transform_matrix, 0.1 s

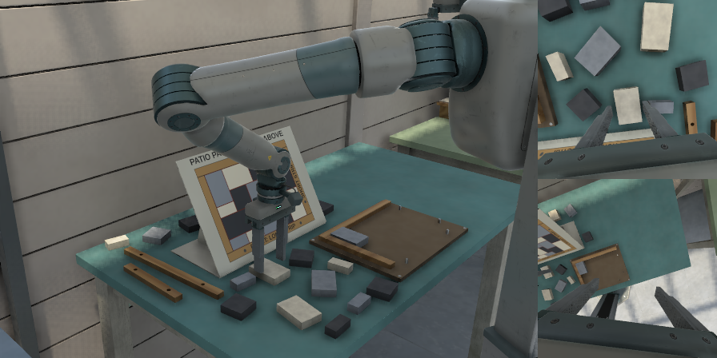R 498 -156 1358, 0 0 -100, 0 -100 0, 128. L 351 416 919, 0 0 -100, -47 88 0, 69. Base. Camera -787 847 1628, 87 -32 -38, -35 -94 1
right matrix: 1.000 0.000 -0.002 0.498 0.000 -1.000 -0.002 -0.156 -0.002 0.002 -1.000 1.358; gripper: 0.128
left matrix: -0.884 -0.467 -0.001 0.351 -0.467 0.884 0.004 0.416 -0.001 0.004 -1.000 0.919; gripper: 0.069
base: 0.000 0.000 0.000

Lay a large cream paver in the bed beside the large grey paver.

right matrix: 1.000 0.000 -0.003 0.498 0.000 -1.000 -0.001 -0.156 -0.003 0.001 -1.000 1.358
left matrix: -0.884 -0.467 0.001 0.351 -0.467 0.884 0.004 0.416 -0.003 0.003 -1.000 0.905
